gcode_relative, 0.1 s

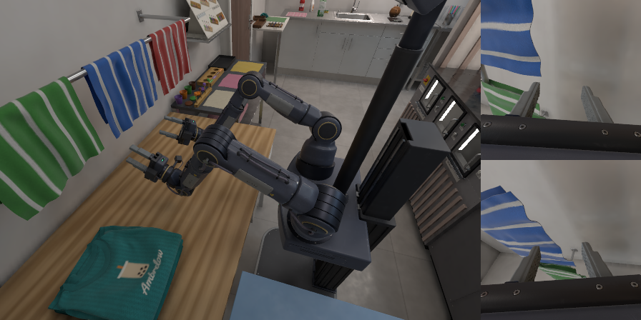R 704 -50 1109, 76 42 49, 35 37 -86, 60. L 721 147 1110, 88 2 47, 47 12 -88, 60. Base. Camera 180 599 1650, 20 -69 -69, -96 -28 0

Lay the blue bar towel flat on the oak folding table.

T1 G91 G1 X1.5 Y-6.0 Z1.9 A0.0 B-2.4 C-3.4 S59.6
T2 G91 G1 X-0.6 Y-3.9 Z1.6 A-0.3 B-2.3 C-0.4 S60.4
